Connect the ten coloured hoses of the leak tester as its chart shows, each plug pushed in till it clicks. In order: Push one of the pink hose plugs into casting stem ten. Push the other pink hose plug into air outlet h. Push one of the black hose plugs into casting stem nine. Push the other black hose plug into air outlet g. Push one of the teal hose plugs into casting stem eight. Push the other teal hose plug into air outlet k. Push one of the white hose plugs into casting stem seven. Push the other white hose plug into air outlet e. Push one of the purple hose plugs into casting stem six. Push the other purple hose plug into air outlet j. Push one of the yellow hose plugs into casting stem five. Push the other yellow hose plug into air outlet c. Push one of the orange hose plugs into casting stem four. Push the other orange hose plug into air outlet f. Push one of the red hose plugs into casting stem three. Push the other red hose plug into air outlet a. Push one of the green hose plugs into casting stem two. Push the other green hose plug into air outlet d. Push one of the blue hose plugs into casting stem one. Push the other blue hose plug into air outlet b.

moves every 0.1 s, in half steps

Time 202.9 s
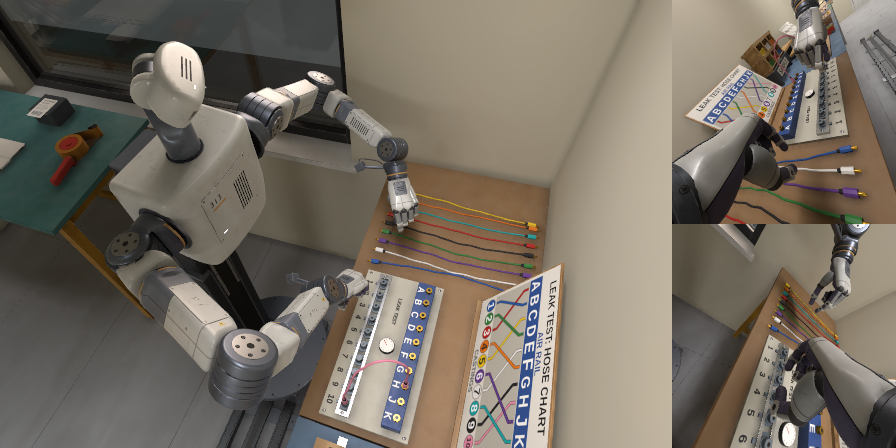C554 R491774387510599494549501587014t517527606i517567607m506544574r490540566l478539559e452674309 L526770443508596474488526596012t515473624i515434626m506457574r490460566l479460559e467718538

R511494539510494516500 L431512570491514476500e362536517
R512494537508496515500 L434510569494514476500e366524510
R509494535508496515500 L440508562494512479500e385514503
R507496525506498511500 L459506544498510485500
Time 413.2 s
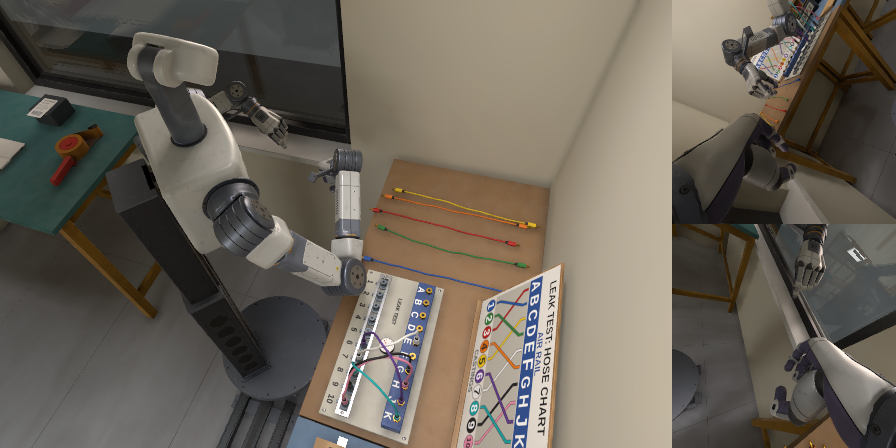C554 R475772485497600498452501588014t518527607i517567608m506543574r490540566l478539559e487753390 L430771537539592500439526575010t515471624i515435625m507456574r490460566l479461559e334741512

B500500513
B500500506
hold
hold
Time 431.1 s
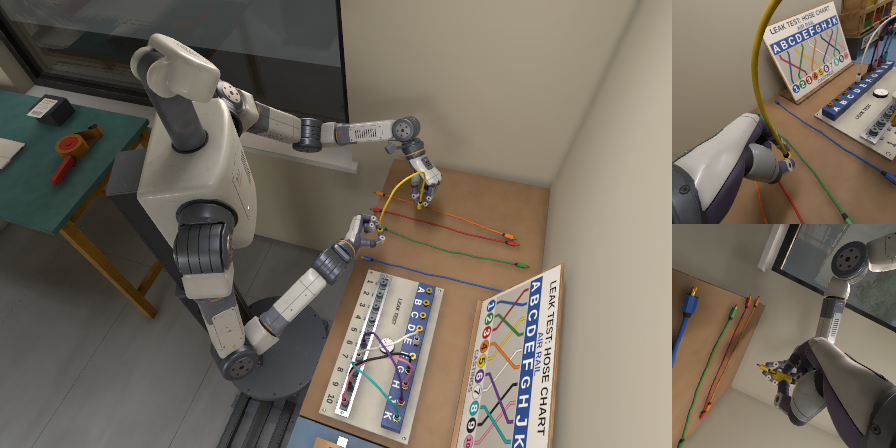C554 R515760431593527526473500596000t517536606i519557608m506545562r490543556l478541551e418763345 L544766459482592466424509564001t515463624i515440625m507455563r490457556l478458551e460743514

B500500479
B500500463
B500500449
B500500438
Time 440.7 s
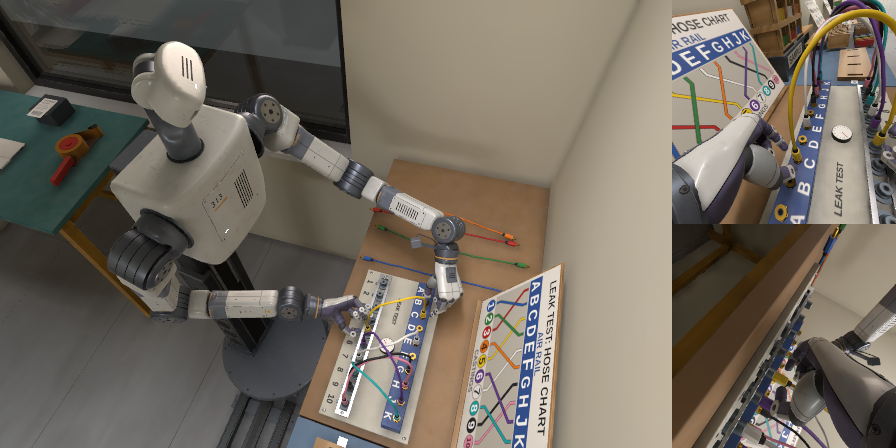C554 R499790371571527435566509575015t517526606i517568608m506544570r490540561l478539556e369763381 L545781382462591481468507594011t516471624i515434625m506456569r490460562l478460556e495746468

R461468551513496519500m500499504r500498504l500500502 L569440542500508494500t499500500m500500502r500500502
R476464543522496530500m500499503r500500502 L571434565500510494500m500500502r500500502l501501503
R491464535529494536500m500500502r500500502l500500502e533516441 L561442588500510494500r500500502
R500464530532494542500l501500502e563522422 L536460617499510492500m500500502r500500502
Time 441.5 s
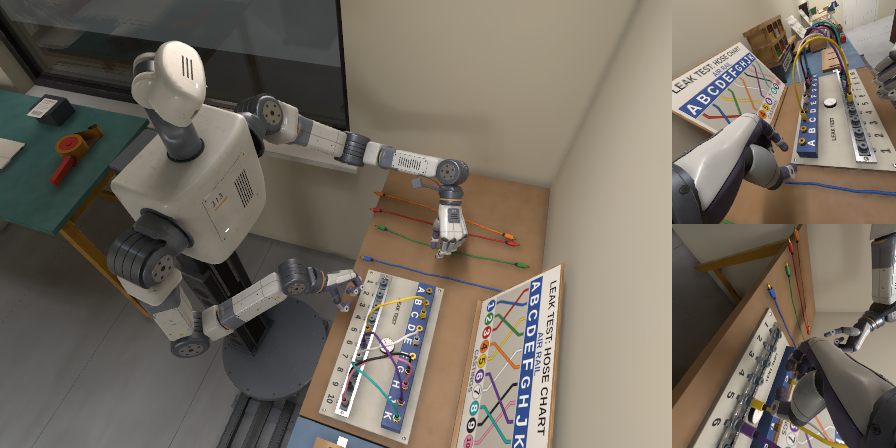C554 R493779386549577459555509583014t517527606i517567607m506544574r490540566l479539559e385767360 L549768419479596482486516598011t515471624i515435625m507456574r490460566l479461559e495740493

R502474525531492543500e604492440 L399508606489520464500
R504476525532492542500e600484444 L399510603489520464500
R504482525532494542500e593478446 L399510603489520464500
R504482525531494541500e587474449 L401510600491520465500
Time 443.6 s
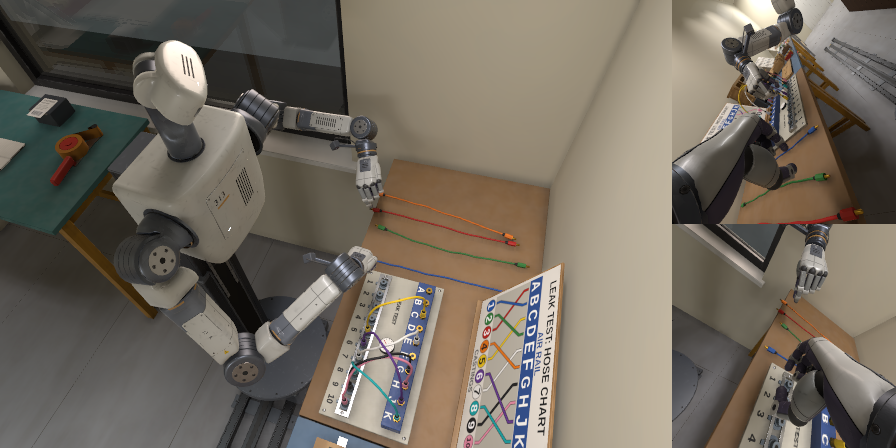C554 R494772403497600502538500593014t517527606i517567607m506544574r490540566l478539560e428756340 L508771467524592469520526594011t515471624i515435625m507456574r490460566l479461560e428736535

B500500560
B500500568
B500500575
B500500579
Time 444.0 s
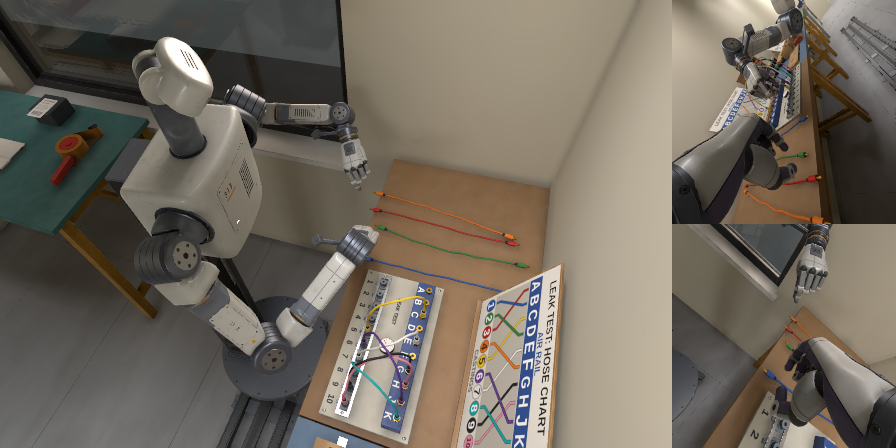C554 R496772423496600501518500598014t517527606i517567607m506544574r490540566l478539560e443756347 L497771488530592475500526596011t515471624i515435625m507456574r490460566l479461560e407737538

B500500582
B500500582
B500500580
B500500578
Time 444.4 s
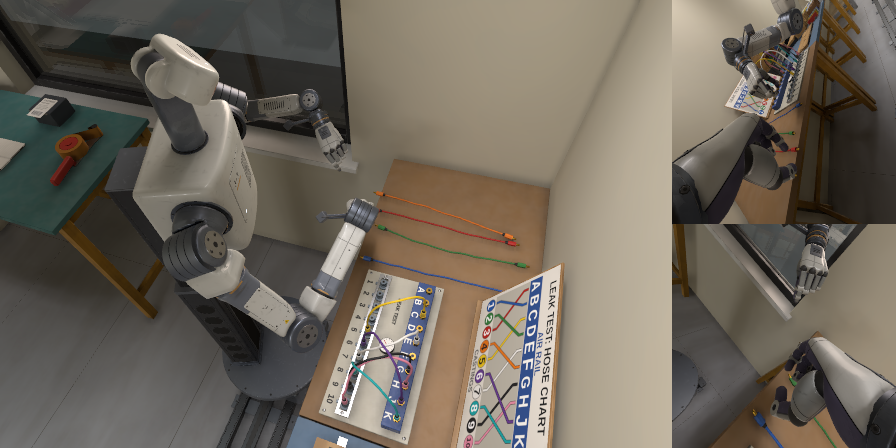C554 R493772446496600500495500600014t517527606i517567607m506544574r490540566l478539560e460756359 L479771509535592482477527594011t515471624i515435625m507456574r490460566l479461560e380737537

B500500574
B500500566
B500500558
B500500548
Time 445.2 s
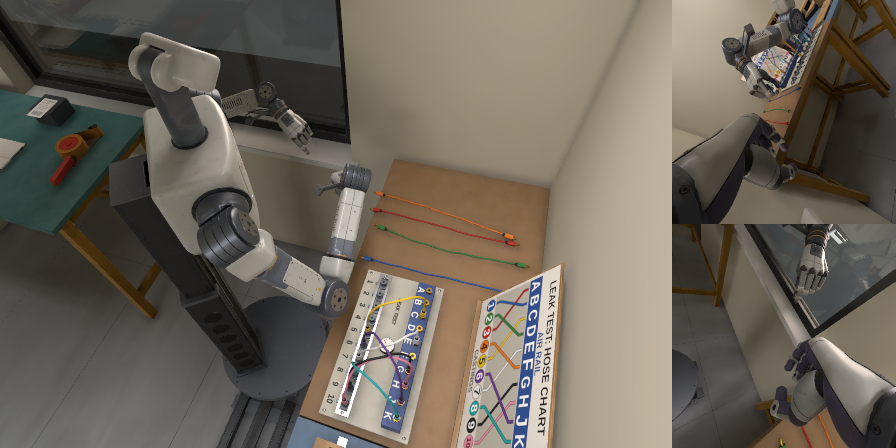C554 R484772471497600499467500595014t517527606i517567607m506544574r490540566l478539560e475756378 L452771528538592493453527584011t515471624i515435625m507456574r490460566l479461560e349737527

hold
R504502501500502500500
R523510513500512506500e520488499
R547518528499522510500e541476499
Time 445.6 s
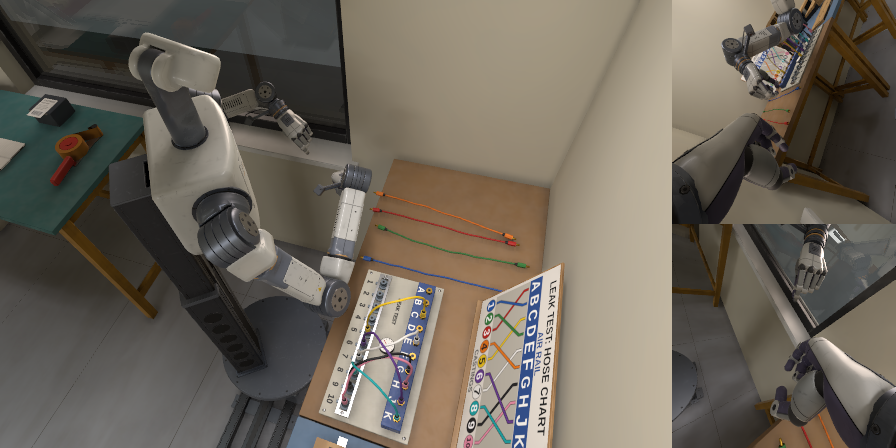C554 R484772471496600499468500595014t517527606i517567607m506544574r490540566l478539560e476755378 L453771528538592493453526584011t515471624i515435625m507456574r490460566l479461560e350737527

R572528542501534514500e543472509
R587532550501542517500
R593536555501546517500
R594536556501546517500
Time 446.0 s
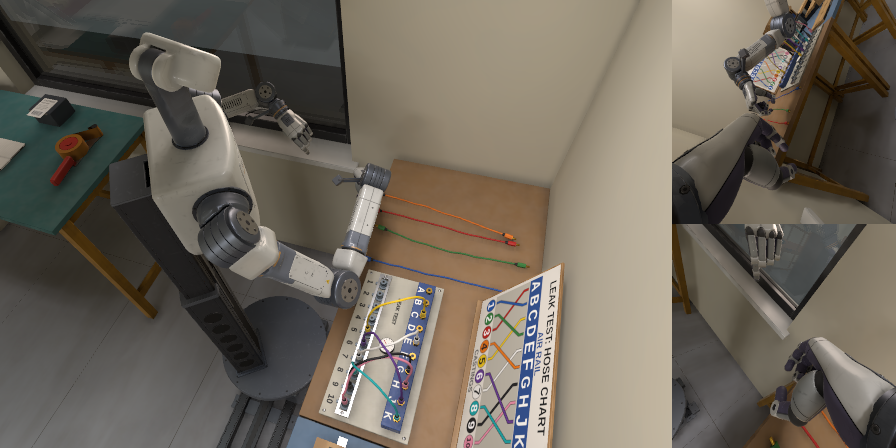C554 R500778481485599501495498600014t517527606i517567607m506544574r490540566l478539560e482751383 L453771528538592493453526584011t515471624i515435625m507456574r490460566l479461560e350736527

R590536552501544517500
R584532547502542515500
R571528541502536513500
R562524536501532511500
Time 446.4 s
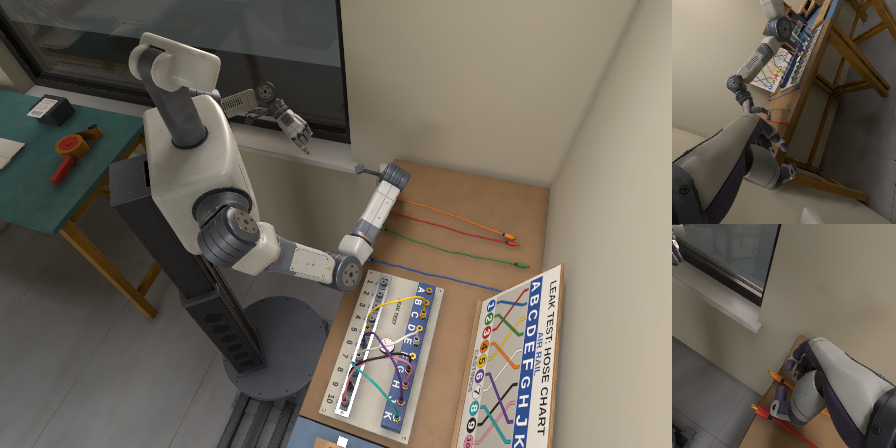C554 R516785491475596508523498597014t517527606i517567607m506544574r490540566l478539560e484748393 L453771528538592493453526584011t515471624i515435625m507456574r490460566l479461560e350736527

R549520530501526508500
R538516523500520506500
R522510514500512503500
hold
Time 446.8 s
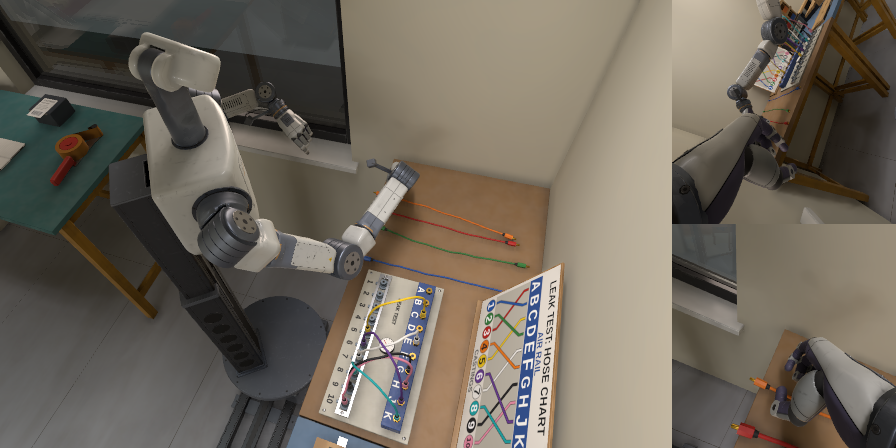C554 R524788496471595511536500593014t517527606i517567607m506544574r490540566l478539560e485745400 L453771528538592493453526584011t515471624i515435625m507456574r490460566l479461560e350736527

hold
hold
hold
hold
hold
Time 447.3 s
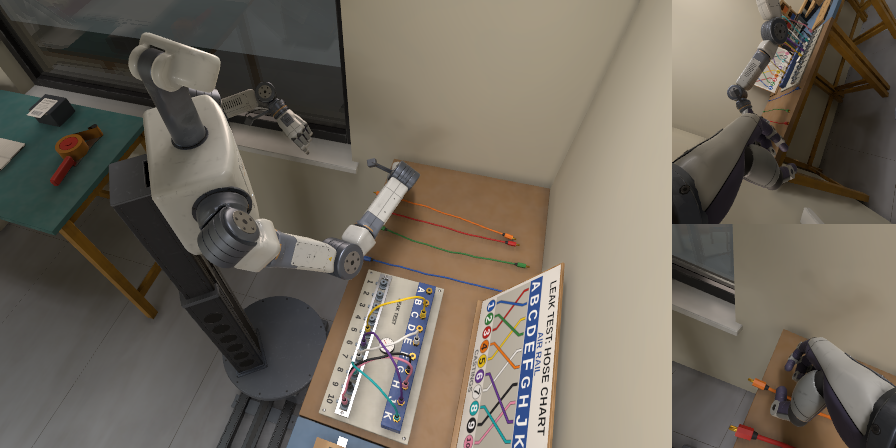C554 R524788496471595511537500593014t517527606i517567607m506544574r490540566l478539560e485745400 L453771528538592493453526584011t515471624i515435625m507456574r490460566l479461560e350736527

R499500502
hold
hold
R485520508t500502500i500498500e502500494
R471542512t501505499i501495499m500500498r500501498l501500498e495506493
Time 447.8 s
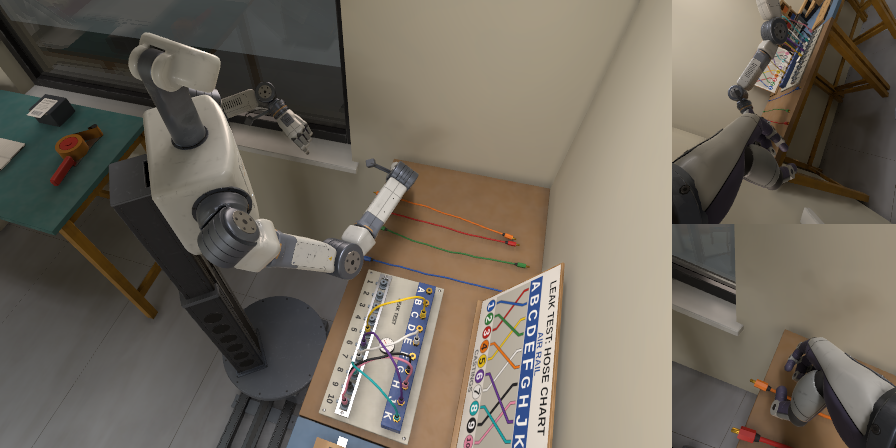C554 R523789496471595512537500593014t517527606i517567607m506544574r490540566l478539560e485745400 L453771528538592493453526584011t515471624i515435625m507456574r490460566l479461560e350736527

R465554512500502500500t500502499i500498499m500500499r500501500l501500500e487512497
R469552510t500499500i500501500m500500501e489510498
R479546508r500500501l500500501e498502499
R492542503t500498501m500500501e502498501
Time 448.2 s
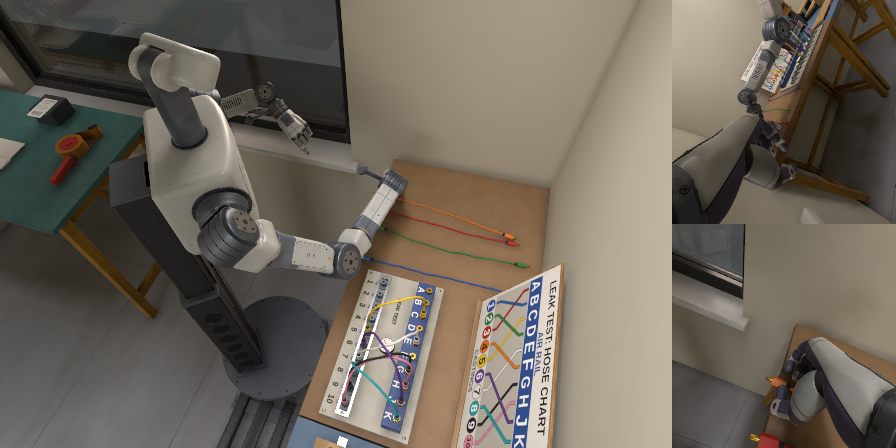C554 R517800499471595512537500593012t517528606i518566607m506544574r490540566l479539559e483747399 L452771528538592493453526584011t515471624i515435625m507456574r490460566l479461560e350737527

R500532500e502498501
R500526500e503498500
R500516500e506496500
R500512500e507494498
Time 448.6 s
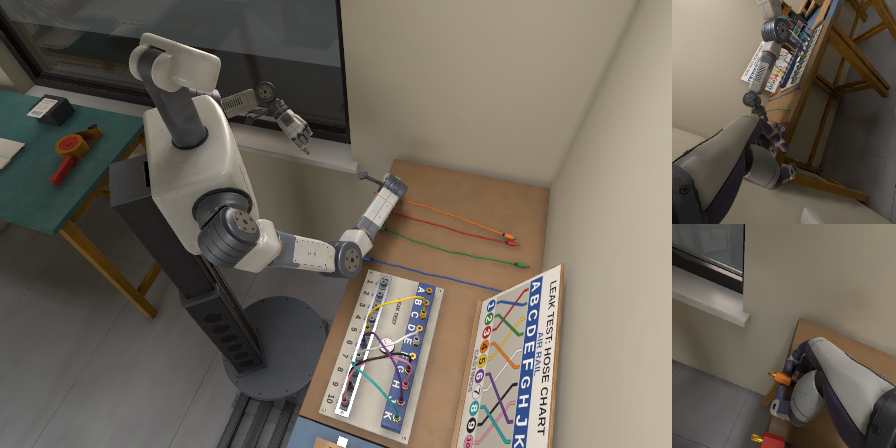C554 R517804499471595512538500593013t517527606i518566607m506544574r490540566l479539560e484746399 L453771528538592493453526584011t515471624i515435625m507456574r490460566l479461560e350737527

R500506500
hold
hold
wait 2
Rt500505500i500496500
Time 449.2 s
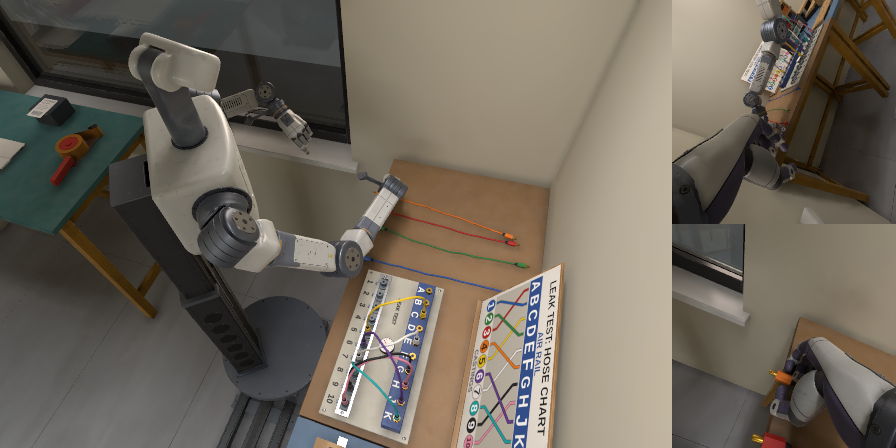C554 R517805499471595512538500593013t518527606i518566607m506544574r490540566l479539560e485746399 L452771528538592493453526584011t515471624i515435625m507456574r490460566l479461560e350737527

hold
Ri500495500
Ri501495500
Rt500501500i501495500
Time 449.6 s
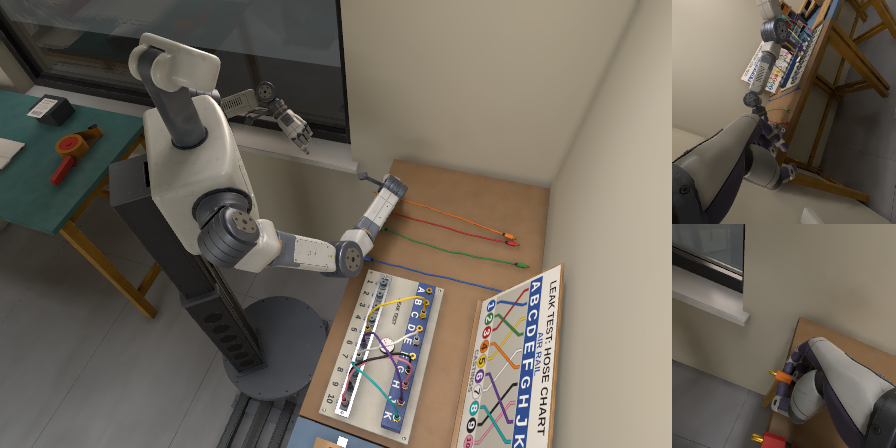C554 R517805499471595512538500593006t518532606i518561608m506544574r490540566l479539560e485746399 L453771528538592493453526584011t515471624i515435625m507456574r490460566l479461560e350737527

Rt500502500i501495500
Rt500503500i499500500
Rt501508496i502492495m500500499r500500499l500500499
Rt502518489i504483488m500500497r500500497l500500497
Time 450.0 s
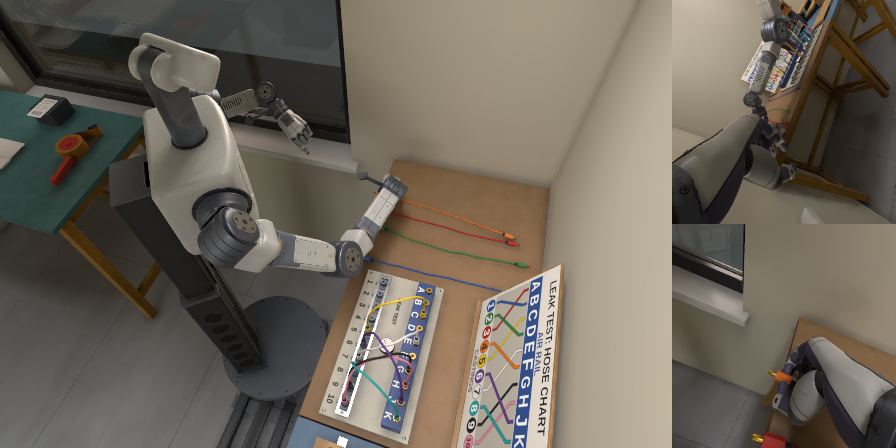C554 R517805499471595512538500593002t518534606i519558607m506544574r490540566l479539559e485746399 L453771528538592493453526584011t515471624i515435625m507456574r490460566l479461560e350737527

Rt503521486i505479485l501500497
R500494500t502516491i503483490m500500497r500500497l501501497
R498472499t501513494i503486493m500500497r500500497l501501497
R495448496t501510496i502488495m500500497
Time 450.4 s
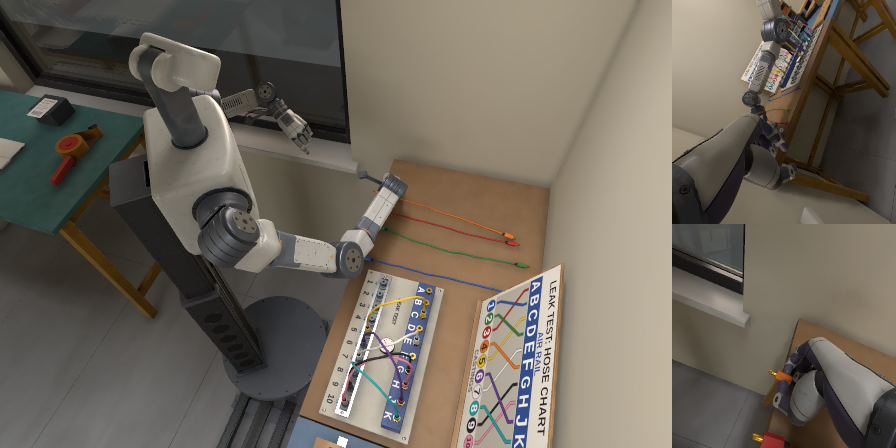C554 R517802499471595512538500593000t518535605i518558607m506544570r490540562l479540555e485746399 L453771528538592493453526584011t515471624i515435625m507456574r490460566l479461560e350737527

R479432487t501510495i502488494m500500497r500500497l500500498
R460430476t501511494m500500497r500500497l500500498
R451442470t501514492i503485490m500500497l500500498
R457456473t502517490i504483488m500500497r500501497l500501498
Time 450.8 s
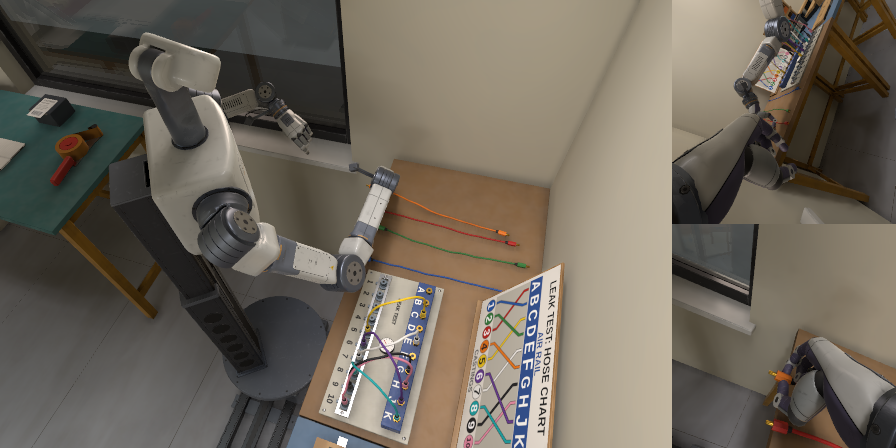C554 R510789494472595512538499593001t517535605i519557608m507544566r490540559l479540553e486748390 L453771528538592493453526584011t515471624i515435625m507456574r490460566l479461560e350737527

R472476483t502519488i504481486m500500497
Rt503521487i504479485m500501498
Rm500501498r500501499l500501499
Rt503517491i504483489m500501498r500501498
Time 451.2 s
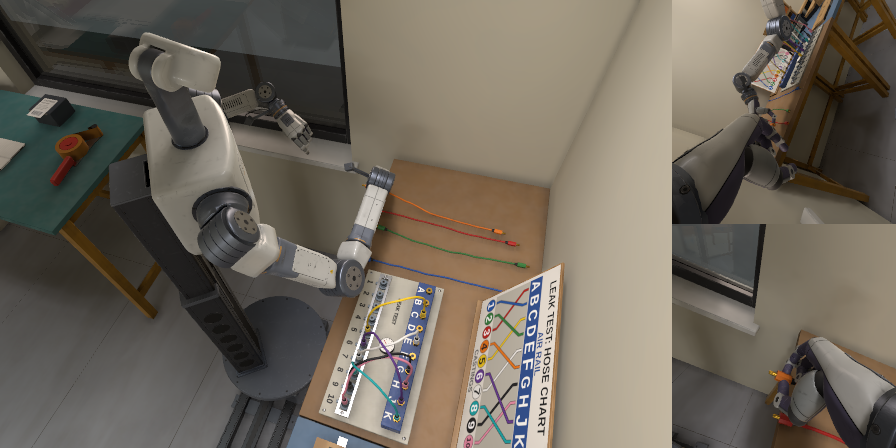C554 R507787493471595512538500593001t517535605i519557607m507545563r490541557l478541551e485749387 L453771528538592493453526584011t515471624i515435625m507456574r490460566l479461560e350737527

Rt502512493i502487492m500501498l500501498
Rt502510495i502488494r499501499l500501499 B500500497
Rr499502500 B500500486
B500500470
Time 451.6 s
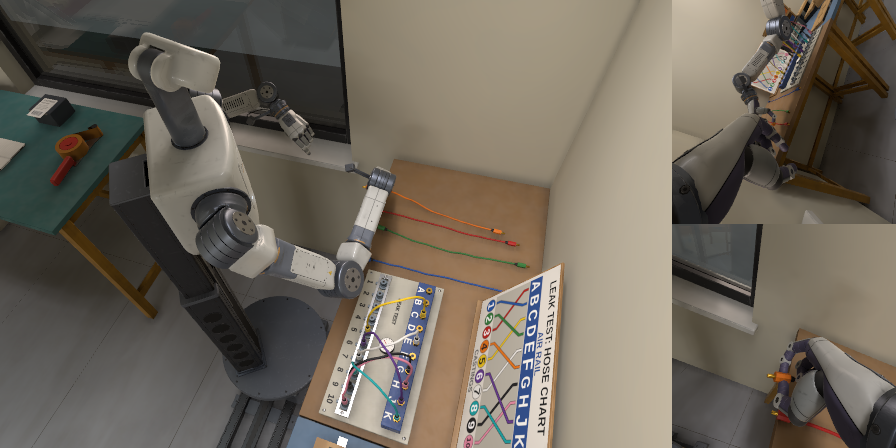C554 R508787491471595512539500592002t517535606i524557608m507545561r490543555l478542550e485748386 L454771527538592492454526585011t515471624i515435625m507456574r490460566l479461560e351737528

B500500454
B500500441
B500500432
Rt504511494i496489492m500500501l500499501 B500500427
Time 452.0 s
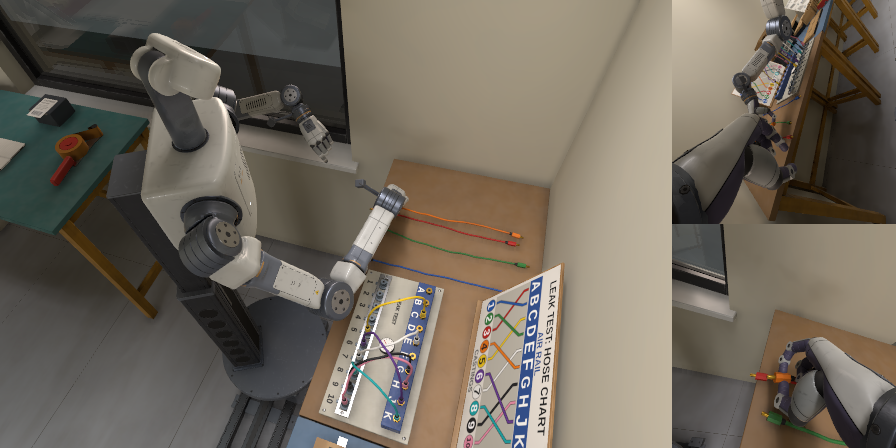C554 R519787470474595517555500583001t517535606i525556608m507545561r490544556l478542550e478748373 L472771515536592485470526592011t515471624i515435625m507456574r490460566l479461560e368737534

B500500426
B500500429
B500500437
B500500449
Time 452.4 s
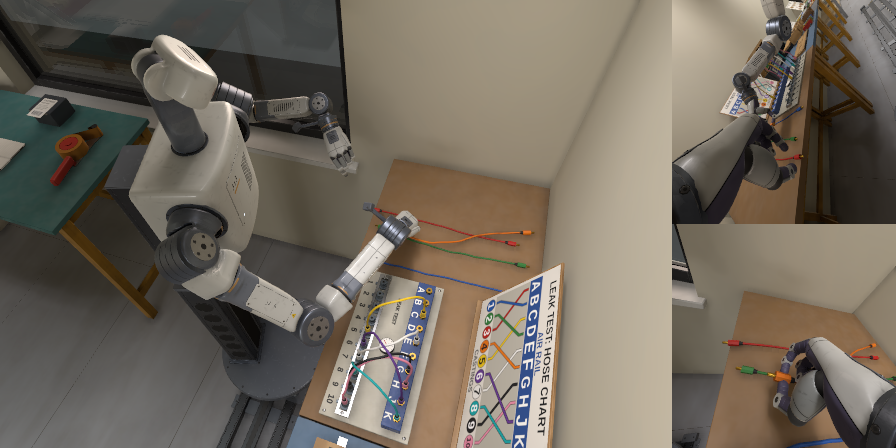C554 R526787446478595522570500571002t518535606i522557607m506546562r490544556l477542551e466749358 L489771499532592479488526596011t515471624i515435625m507456574r490460566l479461560e391736538

B500500463
R499500502 B500500478
hold
hold
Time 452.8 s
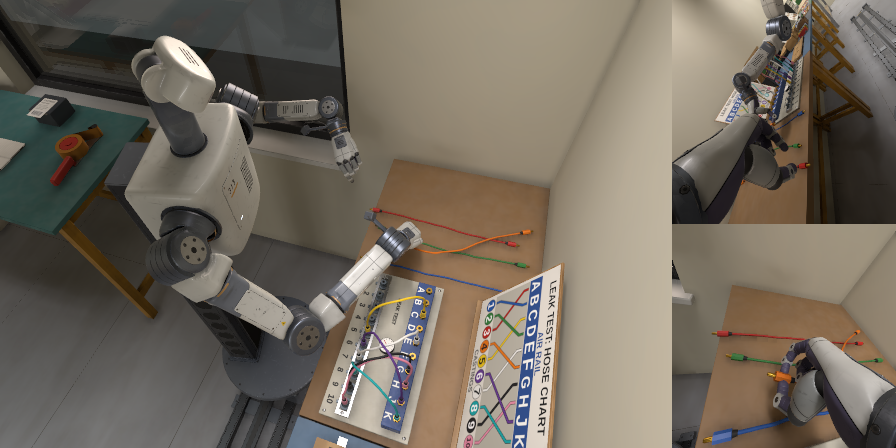C554 R526787439479595523574500567002t518535606i522557607m506546562r490544556l477542551e460749353 L492771494531592477494526596011t515471624i515435625m507456574r490460566l479461560e400736538

hold
Rt504512494
hold
hold
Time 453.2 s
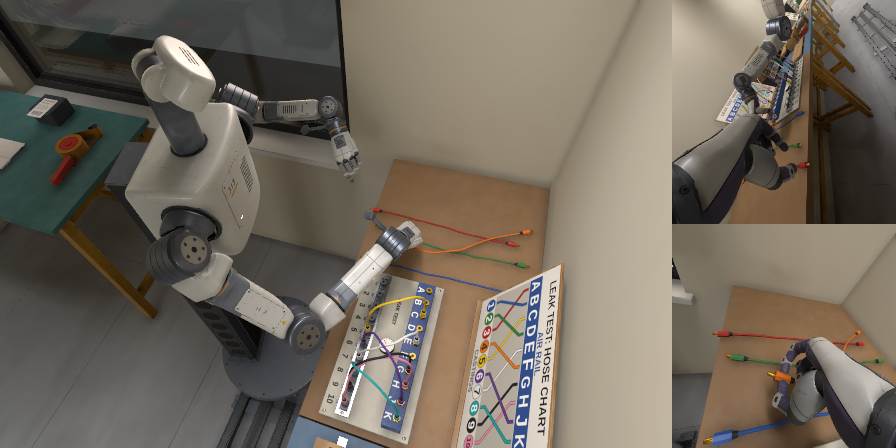C554 R526787439479595523574500567002t519535606i522557607m506546562r490544556l477542551e461749353 L492771494531592477494526596011t515471624i515435625m507456574r490460566l479461560e399737538

hold
R500486497498494493500 L511500499502498501500t500504500i500496500
R498470493498490485500 L524500497502498504500
R496452489496484475500 L534500495503496505500
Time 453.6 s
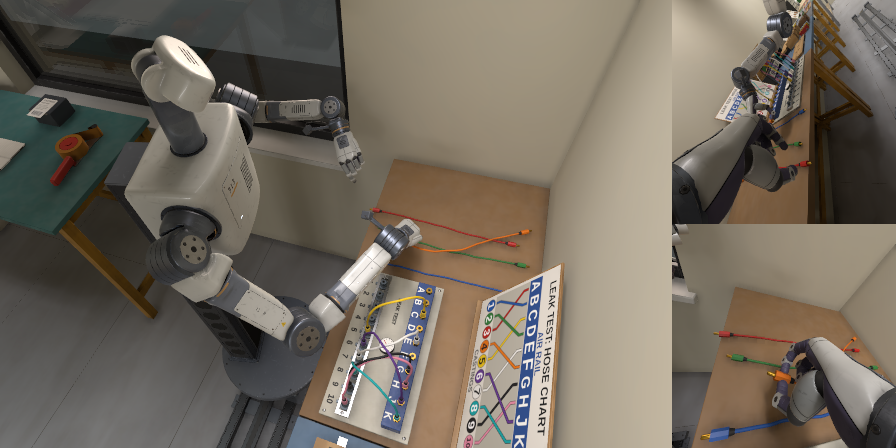C554 R526784438484596521571496571002t519535606i522557607m506546562r490544556l477542551e461748352 L495771494530593478492526596015t515474624i515432625m507456574r490460566l479461560e402737539

R496444486494480471500 L541500493503496508500
R498436485494476468500 L548498491503496508500
R498436485495476466500 L555498492505494510500
R496436483495476466500 L560500492505492510500
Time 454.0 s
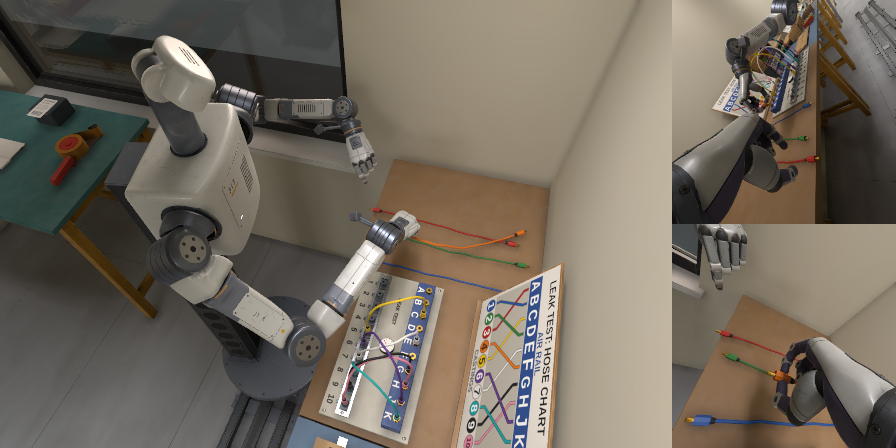C554 R526772435504599516557484581002t519535606i522557607m506546562r490544556l477542551e462746345 L505771493525595482487522597016t515475624i515431625m507456574r490460566l479461560e412737542

R496436483495476466500 L562500490505492510500
R496438483494474468500 L562500490504494511500
R496442483494476468500 L562498490505494512500
R496444483494476468500t504512494i499487492 L562500490505494512500
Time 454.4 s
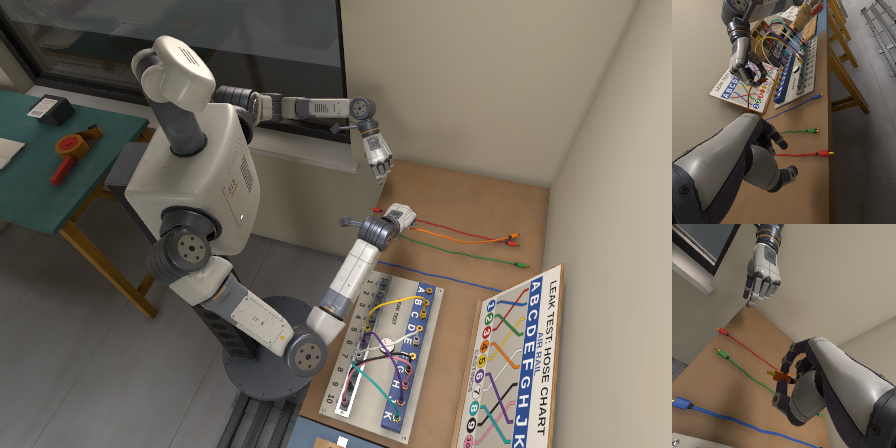C554 R526760431524596514538477590002t519534606i522557607m506546562r490544556l477542551e463742338 L517771491518597485481518597016t515475624i515431625m507456574r490460566l479461560e427736543

R496448483495476466500 L563500489505492510500
R496452483495476466500 L562500490505492510500
R497456482495476466500i501489494 L563498489505494510500
R496460483495476466500 L562498490505494510500
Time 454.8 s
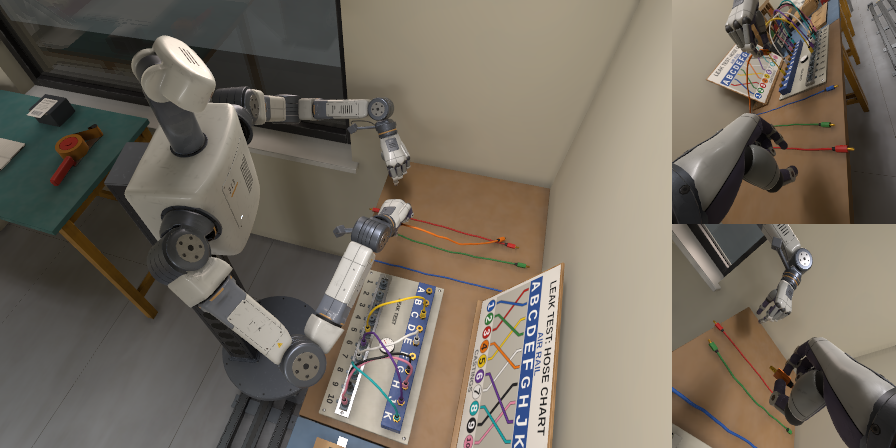C554 R526750428542589517517474595002t523534606i518557607m506546562r490544556l477542551e463738331 L529771489511599489476513596016t515475624i515431625m507456574r490460566l479461560e441737540

R497462482495476466500t499512495 L565500490505494510500
R497468482494476468500 L565502490504492511500
R497472482494476468500 L562500490505492512500
R497476482495476466500 L562500490506492511500
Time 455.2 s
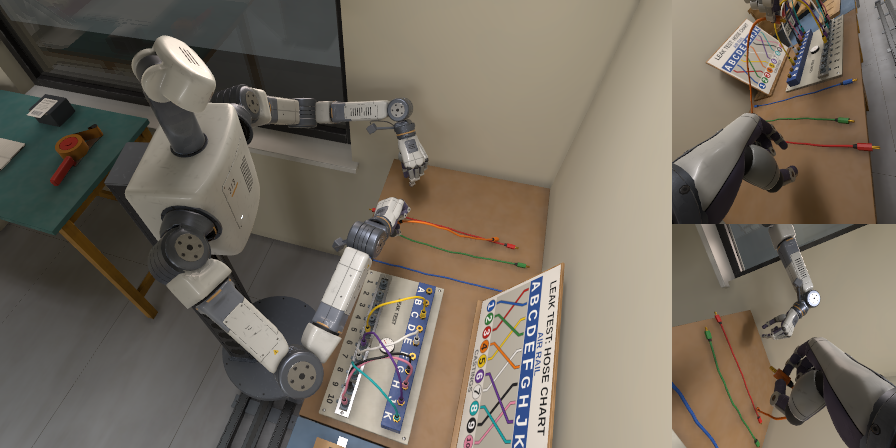C554 R527743425559578521496477597002t522534606i518557608m506546562r490544556l477542551e463733324 L541772488503600492470508595016t515475624i515431625m507456574r490460566l479461560e455737534

R497476482494476465500 L562498490505494510500
R497480482495476466500t500513493i503488492 L560500489505494510500
R497480482495474466500t499512494i502489493 L559500491505494510500
R499480480495476466500t500513493i503488492 L555500492505494510500
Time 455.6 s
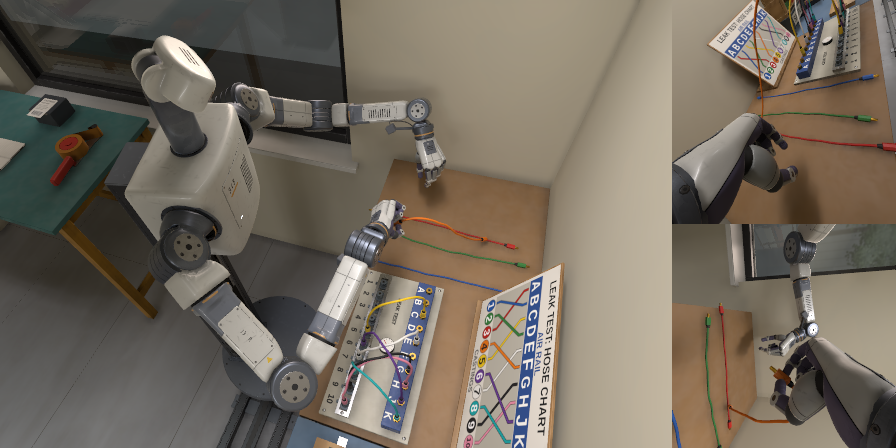C554 R527738422571564530475484595002t522534606i518557607m506546562r490544556l477542551e461729317 L552772486497600495466503594016t515475624i515431625m507456574r490460566l479461560e468735526

R500478482495476466500t499511494i502489493 L549500493503494508500
R500480482494476468500 L543500493505496507500
R500480482494478468500 L541500493505496507500
R499488483494480471500 L537500495503496505500
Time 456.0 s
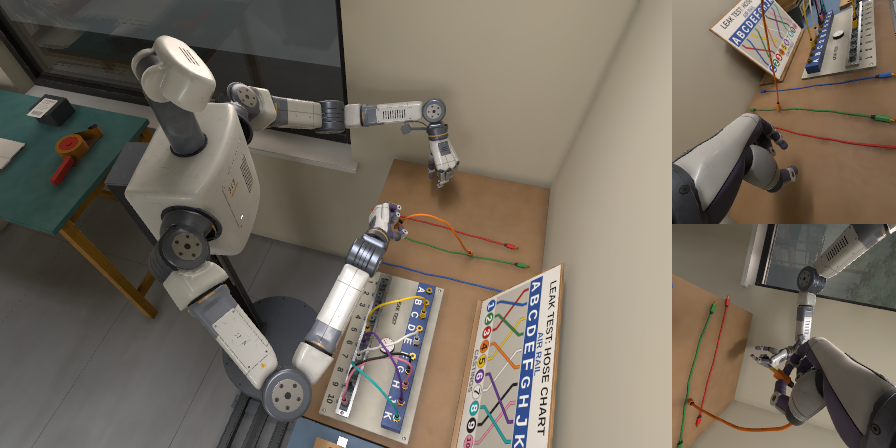C554 R527734418578548539458495591002t522534606i518557607m506546562r490544556l477542551e459723310 L561772485491600498463499593016t515475624i515431625m507456574r490460566l479461560e478731520

R499496486496482475500 L534500495502496504500
R501510487496484480500 L528500498503496503500
R501520493498488485500 L525500496503498503500
R501518496
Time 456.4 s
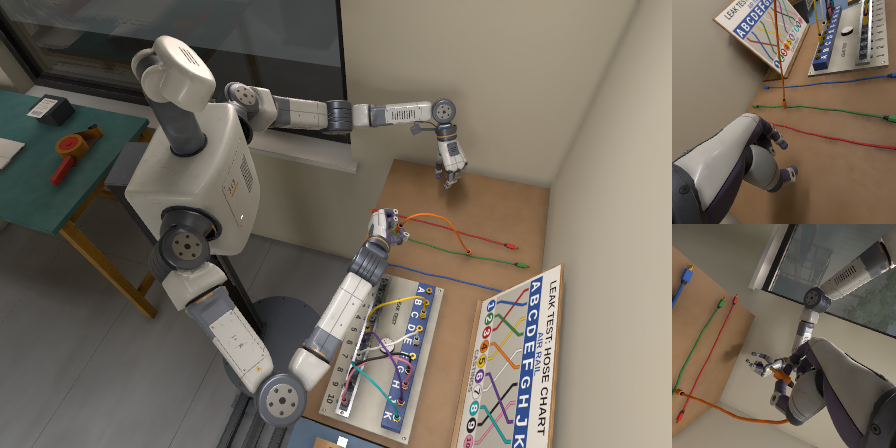C554 R527736416580539546449503586002t522534606i519557607m506546562r490544556l477542551e457722308 L566772484489599499461497592016t515475624i515431625m507456574r490460566l479461560e484728515

hold
hold
Rt498511495
hold
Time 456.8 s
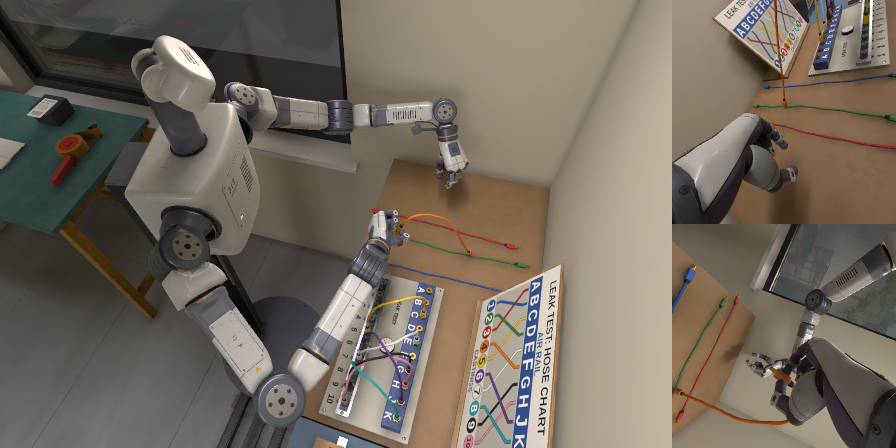C554 R527736416580539546449503586002t521534606i519557607m506546562r490544556l477542551e456722308 L566772484489599499461496592016t515475624i515431625m507456574r490460566l479461560e485727514

hold
hold
hold
hold
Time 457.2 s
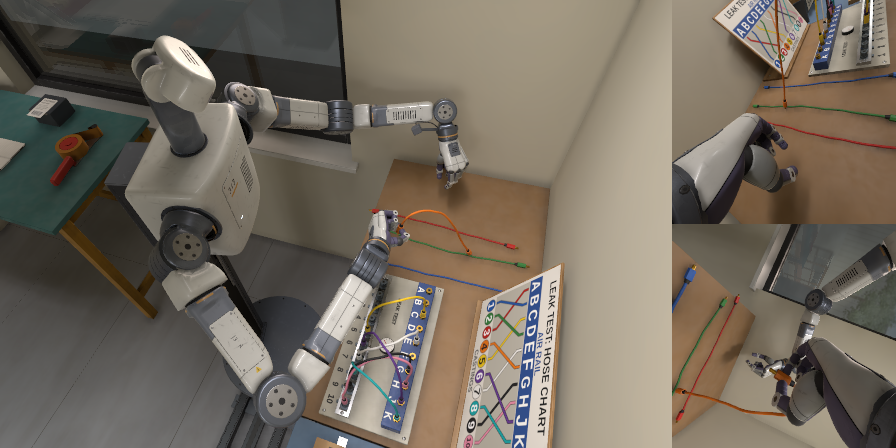C554 R527736416580539546449503586002t520534606i519557607m506546562r490544556l477542551e456722308 L566772484489599499461496592016t515475624i515431625m507456574r490460566l479461560e485727514

hold
hold
hold
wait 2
L504500495500498500500
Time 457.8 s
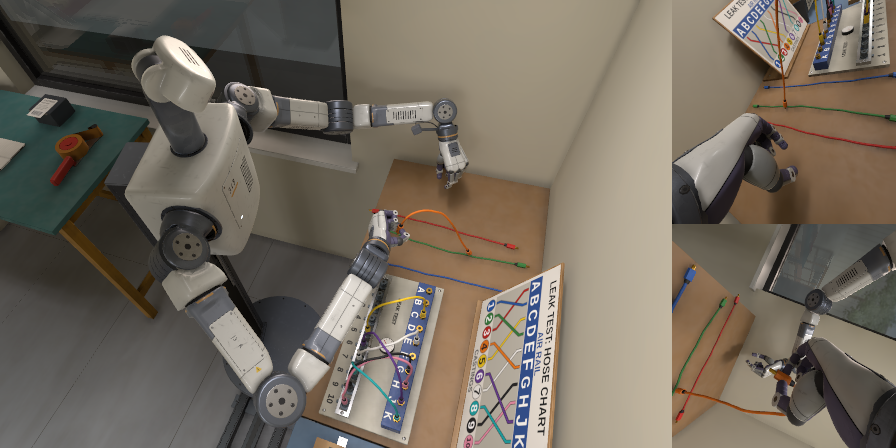C554 R527736416580539546449503586002t520534606i519557607m506546562r490544556l477542551e456722308 L566772484489599499461496592016t515475624i515431625m507456574r490460566l479461560e485727514

L514506469495492496500
L526514440492486491500
L534522413488482484500
L541522402487480481500
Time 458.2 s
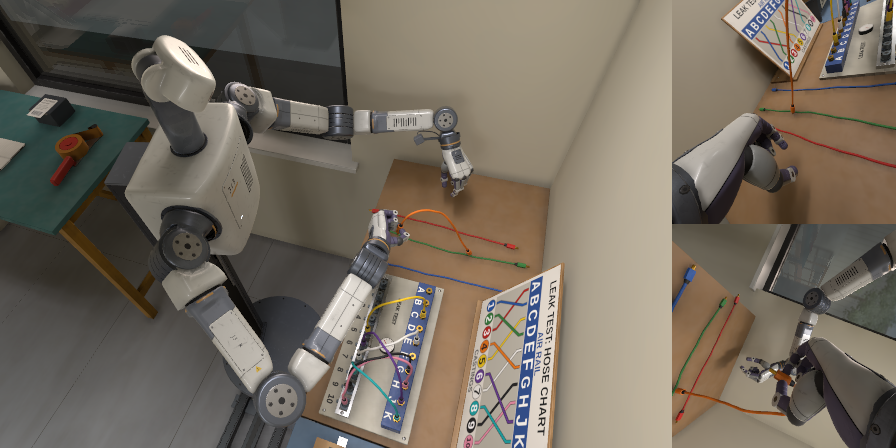C554 R527736416580539546449503586002t519534606i519557607m506546562r490544556l477542551e456722308 L571774474494600494454503589016t515475624i515431625m507456574r490460566l479461560e485730510

L540524400486478480500
L542524398487478478500
L539526401487478481500
Rt499511494i502488492 L537526407489480482500
